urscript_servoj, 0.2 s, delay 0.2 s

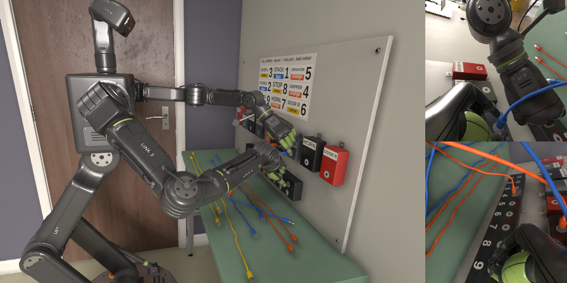R joints 42 38 -39 86 67 -49 -74, 621 -195 106, 66 -8 -75, 12 99 0, 0, tips 15 42 123, 17 53 126, 6 44 68, -10 41 60, -22 41 54. L joints 87 -8 -85 50 79 -44 -43, 627 -185 229, 57 0 -82, 1 100 1, 13, tips 16 -27 124, 15 -66 126, 7 -44 68, -10 -40 61, -22 -40 55. Torso joints 446. Base. Camera 175 -890 497, 23 93 -29, 97 -24 2
servoj([0.7274, 0.6567, -0.6813, 1.5011, 1.1633, -0.8581, -1.2971]) # right
rq_move(255) # right
set_thumb([0.015, 0.042, 0.123]) # right
set_index([0.017, 0.053, 0.126]) # right
set_middle([0.006, 0.044, 0.068]) # right
set_ring([-0.010, 0.041, 0.060]) # right
set_little([-0.022, 0.041, 0.054]) # right
servoj([1.5211, -0.1335, -1.4828, 0.8758, 1.3844, -0.7609, -0.7459]) # left
rq_move(221) # left
set_thumb([0.016, -0.027, 0.124]) # left
set_index([0.015, -0.066, 0.126]) # left
set_middle([0.007, -0.044, 0.068]) # left
set_ring([-0.010, -0.040, 0.061]) # left
set_little([-0.022, -0.040, 0.055]) # left
set_torso([0.446])
set_base([0.000, 0.000, 0.0000])

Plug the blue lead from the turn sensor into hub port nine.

servoj([0.7087, 0.6894, -0.6728, 1.5765, 1.1451, -0.8733, -1.2435]) # right
set_thumb([0.015, 0.046, 0.122]) # right
set_index([0.018, 0.051, 0.125]) # right
set_little([-0.021, 0.041, 0.054]) # right
servoj([1.5668, -0.0976, -1.5423, 0.9750, 1.3878, -0.7500, -0.6453]) # left
rq_move(223) # left
set_index([0.016, -0.065, 0.126]) # left
set_middle([0.006, -0.044, 0.073]) # left
set_ring([-0.010, -0.040, 0.065]) # left
set_little([-0.021, -0.038, 0.058]) # left
set_torso([0.444])
set_base([0.000, 0.000, 0.0003])
